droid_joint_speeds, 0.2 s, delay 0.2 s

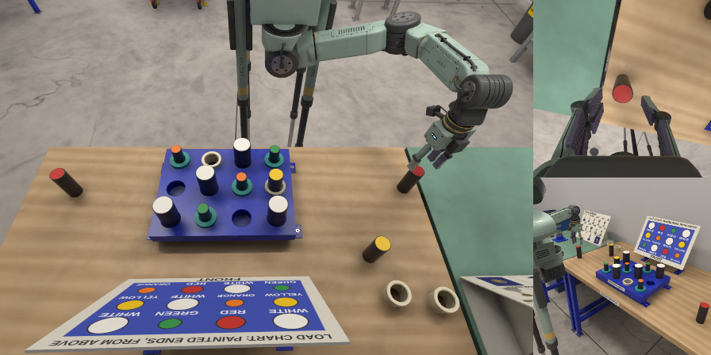R joints -88 106 79 85 -105 -102 -15, 619 381 139, 0 0 -100, 26 -96 0, 62. Torso joints 618. Base. Camera 1078 -81 770, -54 3 -84, 2 100 3

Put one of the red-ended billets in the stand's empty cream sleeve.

[0.02, 0.00, 0.00, -0.02, 0.01, 0.00, 0.00, 0.49, 0.000, 0.000, 0.000, 0.00]
